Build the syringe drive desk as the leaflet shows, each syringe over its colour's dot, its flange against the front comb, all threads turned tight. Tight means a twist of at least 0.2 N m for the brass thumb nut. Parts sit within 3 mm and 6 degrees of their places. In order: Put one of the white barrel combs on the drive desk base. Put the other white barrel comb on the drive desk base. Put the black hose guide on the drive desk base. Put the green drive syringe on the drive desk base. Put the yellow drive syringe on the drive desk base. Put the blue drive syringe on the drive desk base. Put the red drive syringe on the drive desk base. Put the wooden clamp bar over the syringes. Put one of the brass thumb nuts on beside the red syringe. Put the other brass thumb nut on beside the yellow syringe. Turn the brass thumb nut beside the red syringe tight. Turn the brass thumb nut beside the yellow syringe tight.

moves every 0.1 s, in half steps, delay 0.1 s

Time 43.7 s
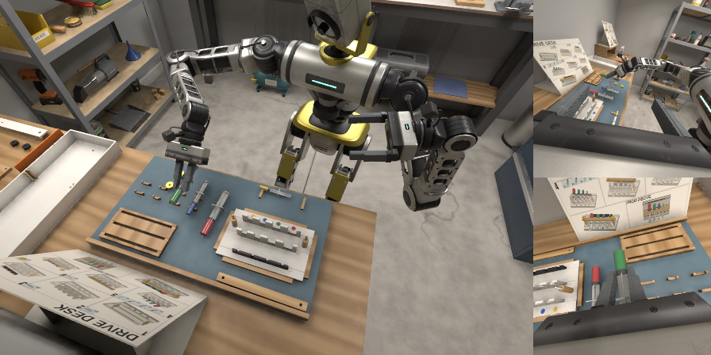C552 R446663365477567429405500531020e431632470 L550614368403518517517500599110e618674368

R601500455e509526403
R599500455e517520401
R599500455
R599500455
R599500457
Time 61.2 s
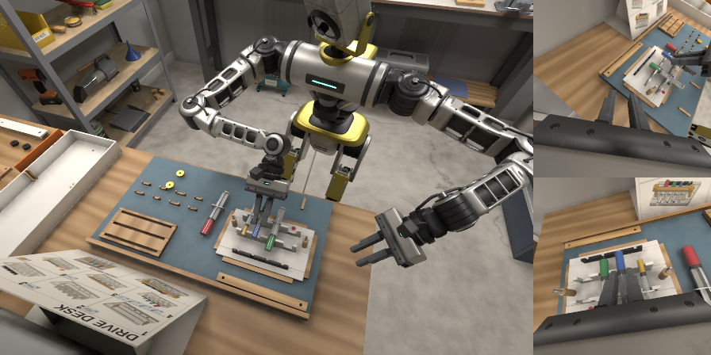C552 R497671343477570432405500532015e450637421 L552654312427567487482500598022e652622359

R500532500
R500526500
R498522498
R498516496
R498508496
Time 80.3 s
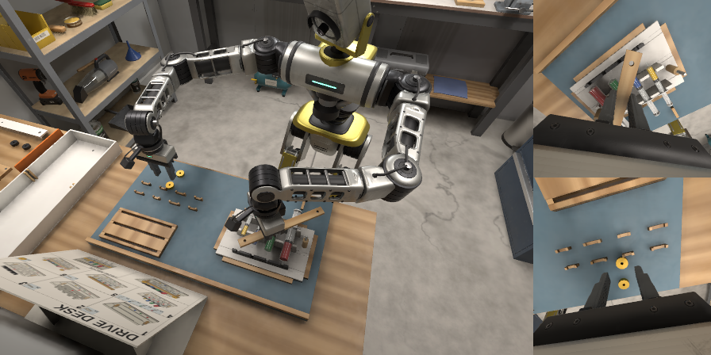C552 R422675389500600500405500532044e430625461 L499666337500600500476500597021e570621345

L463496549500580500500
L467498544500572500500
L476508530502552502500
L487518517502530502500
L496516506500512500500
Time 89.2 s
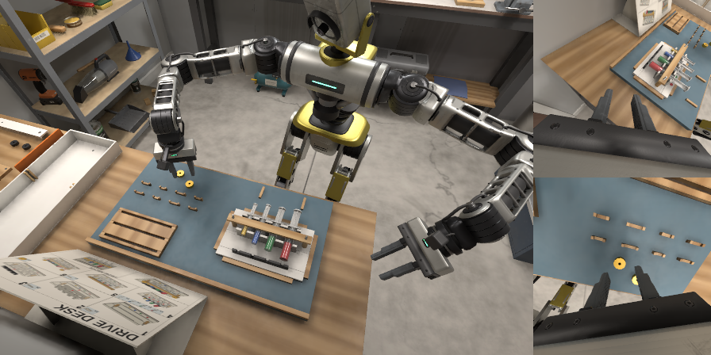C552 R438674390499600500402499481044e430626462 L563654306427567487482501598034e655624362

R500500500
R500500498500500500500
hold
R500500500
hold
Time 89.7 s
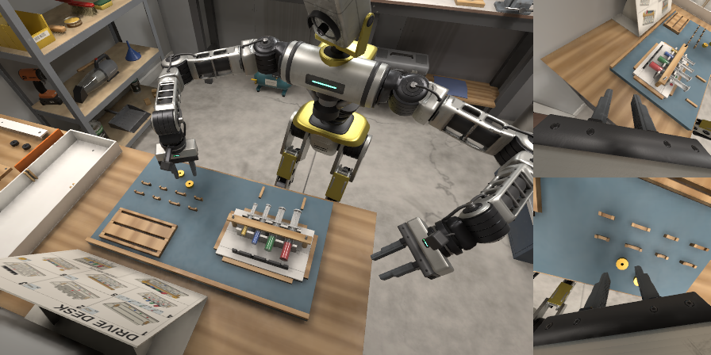C552 R438675390500600500402500481044e430626461 L563654306427567487482501598034e655624362

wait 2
R500516500
R500532502
R500548502
R500554502
R500546500
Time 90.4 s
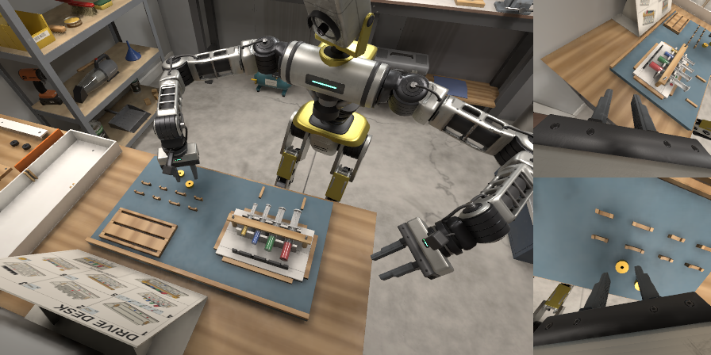C552 R438682390500600500402500481044e431630462 L563654306427567487482501598034e655624362

R500532500
R500516500
R500506500
hold
R500500500500500500460
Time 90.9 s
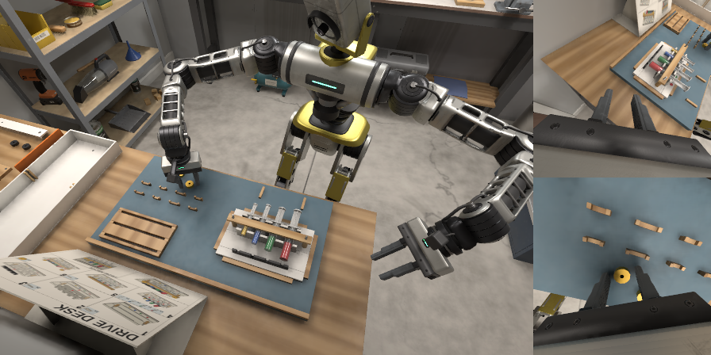C552 R438688390500600500402500481044e431631462 L563654306427567487482501598034e655624362

R500500500500500500460
R500500500500500500471
hold
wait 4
R500474500
R504450498
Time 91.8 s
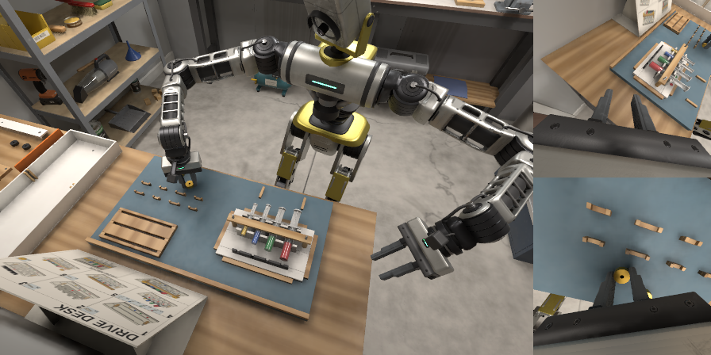C552 R438688390500600500402500481025e431631462 L563654306427567487482501598034e655624362

R525436484500496500500
R552438468500492500500
R573456453500490502500e508486437
R586476444500488500500
R594488441502486500500
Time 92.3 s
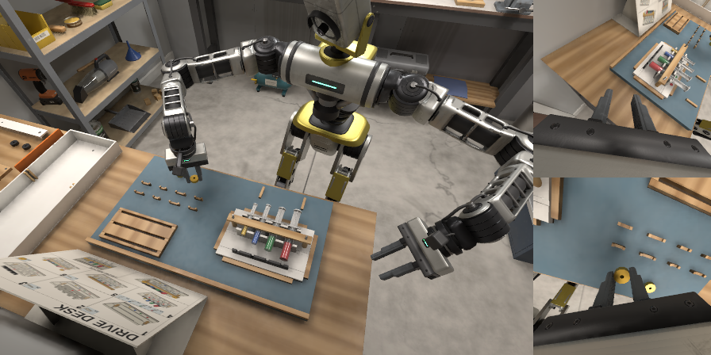C552 R450674382499600500403499475025e432627450 L563654306427567486482501598034e655624362

R594490441500486500500
R592488441498486500500
R592488441500488500500 L500500500
R594490441500488500500
R594490441500486498500
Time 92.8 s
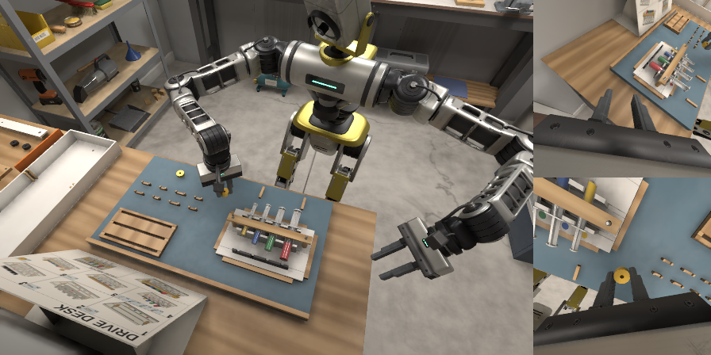C552 R476671367499600501407500463025e443627426 L563654306427567486482501598034e655624362

R592488441498486498500
R592488441498486500500
R592488441500486500500
R594490441500486500500
R592490441498486500500
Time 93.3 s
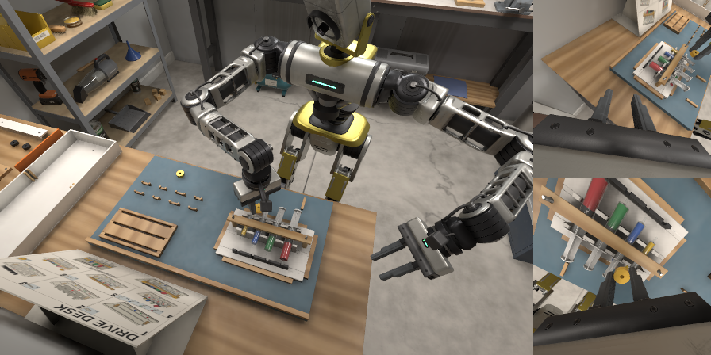C552 R501668351500600501413500451025e462624406 L563654306427567486482501598034e655624362

R592488441498488500500
R592488443498488500500
R586492446498488500500
R561504460498490500500
R532516476
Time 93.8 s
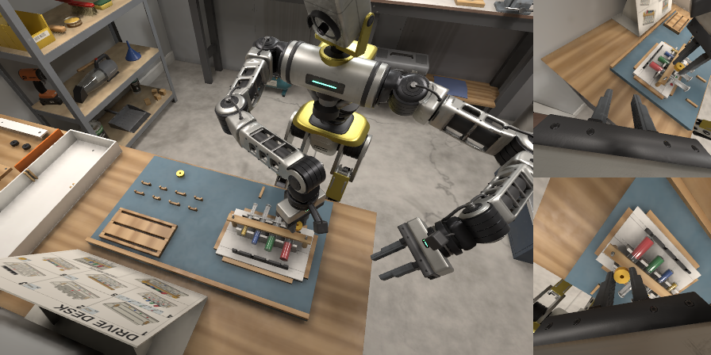C552 R526666336499600501419500441025e488619395 L563654306427567486482501598034e655624362

R511514489498498498500
hold
hold
hold
hold
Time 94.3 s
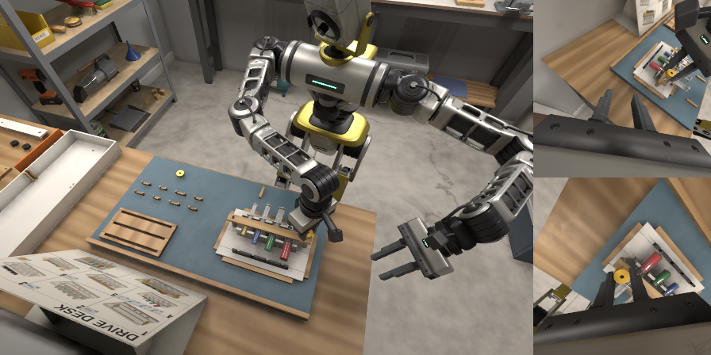C552 R528668334500600500420500440025e490620395 L563654306427567487482501598034e655624362

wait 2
R500506500
R500510500
R500512500
R500512500
R500514502
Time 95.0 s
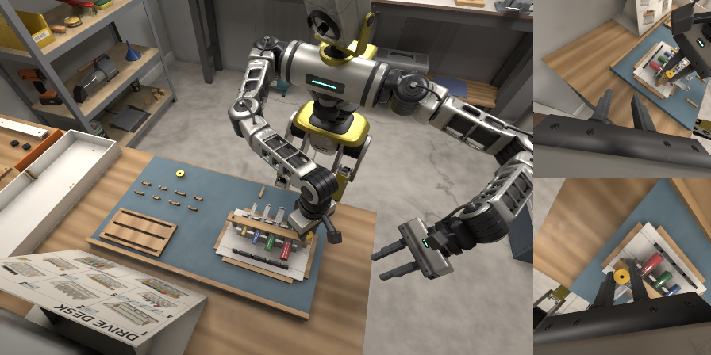C552 R528670334500600500420500440025e490621395 L563654306427567487482501598034e655624362

R500512502
R500512500
R500510500
R500506500
hold
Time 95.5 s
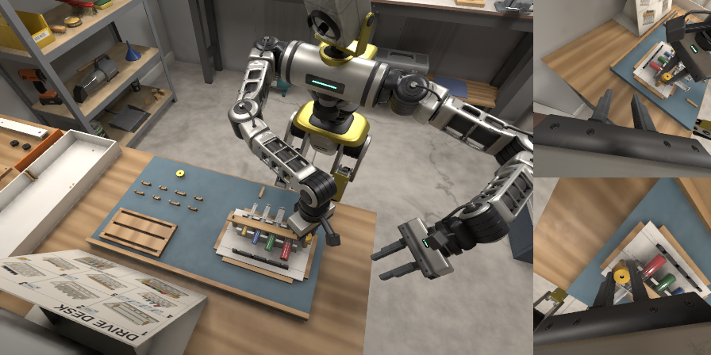C552 R528673334500600500420500440025e490623395 L563654306427567487482501598034e655624362

hold
R500502500502500500512
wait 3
R500500500
hold
hold
R498478500 L492502505506484498500
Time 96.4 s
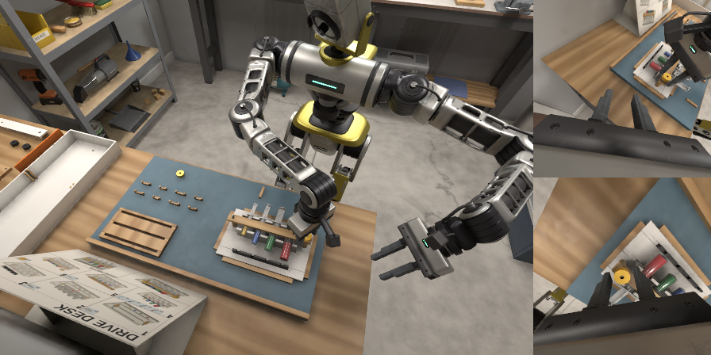C552 R528673334500600501420500440037e490623395 L563654306427567487482501598034e655624362

R492458505500498500500 L485504509510466493506
R467464522498494500500 L479504513513454487500
R443484540500490500507 L475504516515446485500
R423498549500488500500 L469506518517436485500
R418504556500486500500 L471508520519428483500e445508452
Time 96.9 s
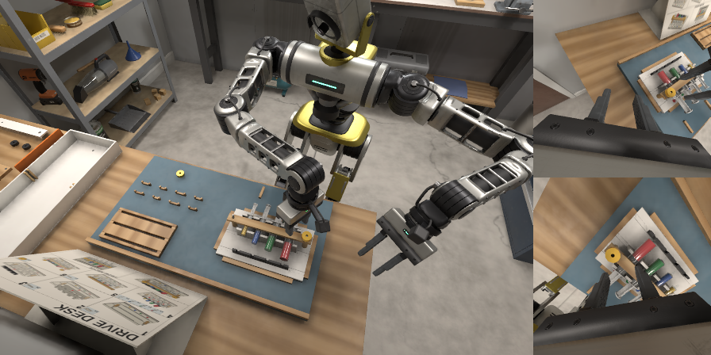C552 R517667341500600500424500435044e475621399 L557656310446577467442494581040e651625358

R414508560502486500500 L471506520519424483500
R410510560502484500500 L469504522519424485500
R410508560502484500500 L470506526521424489500
R412508560502484500500 L470506528523424490500
R412508560502484500500 L468506530524424494500
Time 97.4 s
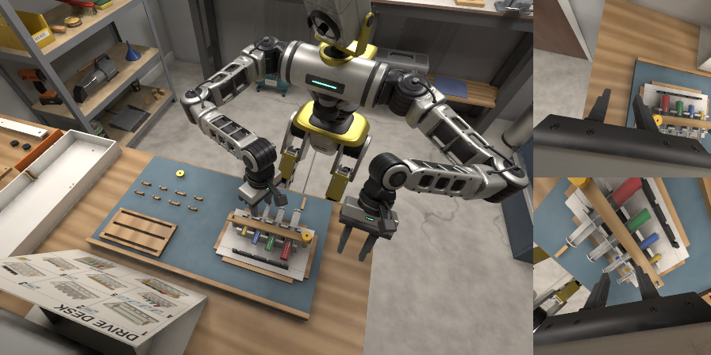C552 R493669357500600500434500425044e452624415 L549657316484590459403493522040e627627343

R412508560500486500500 L466506532526426498500e410480472
R412508560500486500500 L464506535526426502500e431458481
R412508560502484500500e451506580 L464502535524426506500e441446488
R412508560502484500500e458510583 L462504537525426508500e453444493
R414510560502486500500 L462504535525426512500e456468495
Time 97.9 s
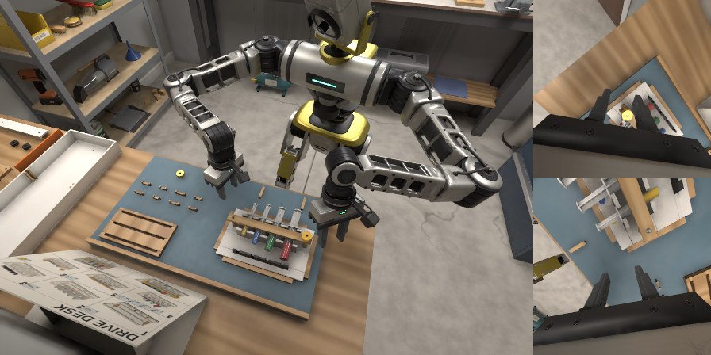C552 R469671374500600500446500416044e437626437 L539658326504597478412493453040e608617338

R414506558500486502500e483494547 L460500533523426512500e462492499
R412508558500484502500e476496582 L460506535523428512500e466508498
R410510560500484500500e480498586 L464504529521438511500
R412506560500486500500 L473500520515454509500
R416508558500486500500 L485500511508474505500
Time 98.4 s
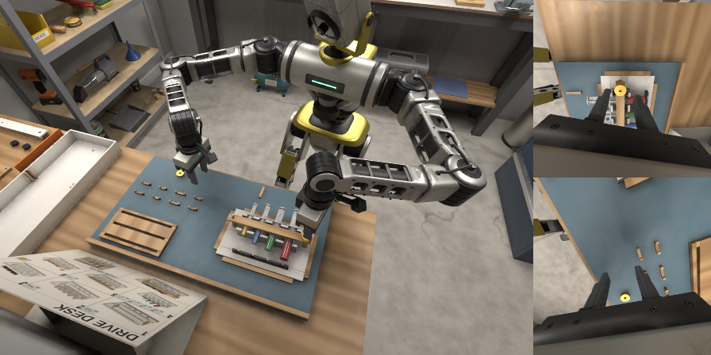C552 R445673390500600500458500409044e430625460 L529659333501600499454499411040e599618338

R416508558500486500500
R427506549500488500500
R446504536500490500500 L500500500500500500500
R469502520
R487500509
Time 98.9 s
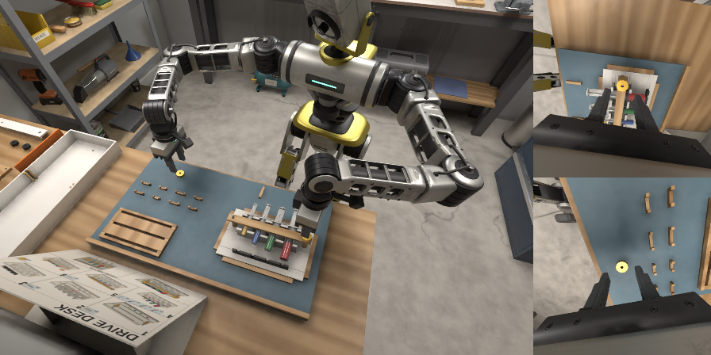C552 R429675401500600500468500405044e430624473 L528659334500600500458500409040e599618338

hold
hold
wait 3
R500516500
R500534500
R500550500
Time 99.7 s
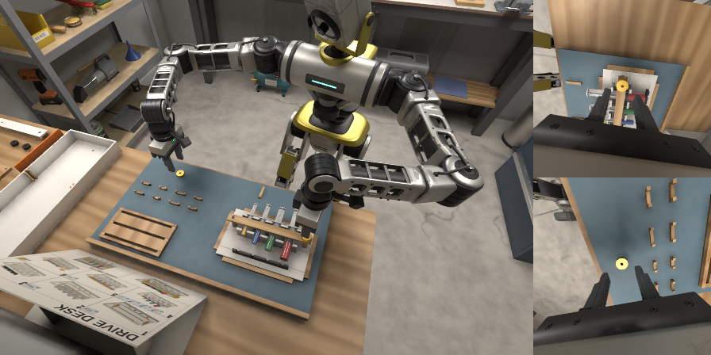C552 R428677401500600500468500405044e430625474 L528659334500600500458500409040e599618338

R500554500500498500500
R500548500
R500534500500500500500
R500516500
hold
